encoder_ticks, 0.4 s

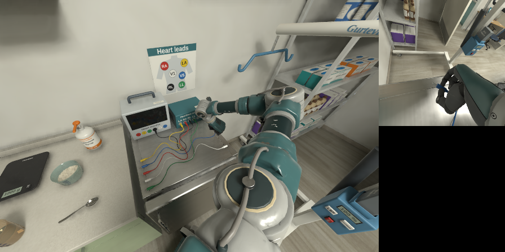R joints 73 93 -100 95 -113 89 -13, 297 -601 902, 18 -14 -97, -90 -43 -11, 0, tips 18 35 106, 19 54 108, 7 44 63, -10 41 57, -22 41 52. Torso joints 751. Base. Head -53 44. Camera 101 -72 1476, 43 -57 -70, -80 -60 0
2874,3104,915,3134,767,3063,1900,0,18,35,106,19,54,108,7,44,63,-10,41,57,-22,41,52,751,0,0,2048,1445,2551

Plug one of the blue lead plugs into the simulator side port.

2880,3139,936,3165,733,2976,1741,0,20,53,95,23,35,93,7,44,63,-11,42,57,-22,42,51,746,0,0,2048,1446,2551
